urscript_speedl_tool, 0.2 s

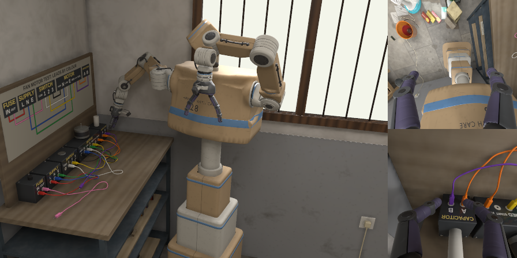R -474 895 2136, -29 95 5, -15 1 -99, 40, tips 0 -29 145, 0 28 146. L 53 529 1414, 0 100 0, -90 0 45, 126, tips 0 75 146, 0 -74 147. Base. Camera 981, 1 38 92, 100 -3 0

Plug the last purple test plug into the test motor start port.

speedl(in_tool([0.085, 0.004, -0.082, -0.33, 0.00, -1.00]), a=5) # right
rq_move(173) # right
set_thumb([0.000, 0.004, 0.006]) # right
set_index([0.000, 0.000, 0.000]) # right
speedl(in_tool([0.000, -0.003, 0.000, 0.00, 0.00, 0.00]), a=5) # left
rq_move(0) # left
set_thumb([0.000, 0.000, 0.000]) # left
set_index([0.000, 0.000, 0.000]) # left
set_base([0.000, 0.000, 0.00])
